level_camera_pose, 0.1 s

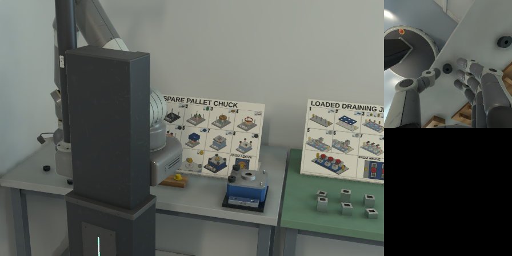R -420 777 1653, -1 100 4, -31 -4 95, 34, tips 0 -29 176, 30 28 178, 0 28 178, -30 27 178. Base. Camera 1575, 1 34 94, 100 -3 0
R395694663499600504469496595034t500500500i500500500m500500500r500500500 B500500500

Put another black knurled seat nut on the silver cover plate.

R396696663498600504468496595036t500498500i500502500m500501500r500503500
